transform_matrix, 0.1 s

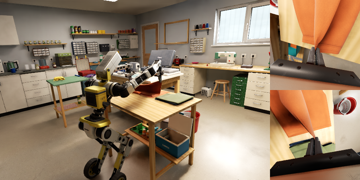R 604 -269 158, 19 -4 -98, 96 -22 20, 3. L 643 176 107, 18 -4 -98, -95 24 -19, 4. Base. Camera -891 -1073 549, 76 59 -27, 60 -80 -5
right matrix: 0.223 0.956 0.193 0.604 0.975 -0.218 -0.044 -0.269 0.000 0.198 -0.980 0.158; gripper: 0.003
left matrix: -0.240 -0.953 0.184 0.643 -0.971 0.237 -0.038 0.176 -0.007 -0.188 -0.982 0.107; gripper: 0.004
base: 0.000 0.000 0.000

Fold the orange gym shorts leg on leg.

right matrix: 0.223 0.948 0.227 0.619 0.975 -0.217 -0.053 -0.273 -0.001 0.233 -0.973 0.143; gripper: 0.000
left matrix: -0.240 -0.948 0.210 0.651 -0.971 0.235 -0.047 0.175 -0.005 -0.215 -0.977 0.098; gripper: 0.000
